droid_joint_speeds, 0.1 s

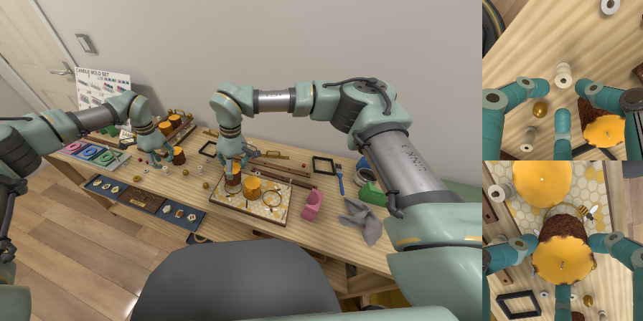R joints 100 13 -97 93 -113 102 119, 485 0 133, 1 0 -100, -32 95 -1, 56, tips 0 -35 146, 31 18 146, -33 19 146. L joints 94 40 -101 76 -115 99 59, 587 288 80, 0 0 -100, 61 80 0, 31, tips 0 23 147, 20 -12 147, -21 -12 147. Torso joints 332. Base. Head -4 45. Camera 108 -4 549, 70 -5 -71, -6 -100 0

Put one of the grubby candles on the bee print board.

[-0.16, -0.01, -0.07, 0.01, -0.11, -0.13, 0.08, 0.71, 0.000, 0.000, 0.000, 0.000, 0.000, 0.000, 0.000, 0.000, 0.000, -0.20, -0.02, 0.02, -0.04, -0.04, -0.19, 0.07, 0.79, 0.000, 0.000, 0.000, 0.000, 0.000, 0.000, 0.000, 0.000, 0.000, 0.000, 0.000, 0.000, 0.00, 0.00, 0.00]
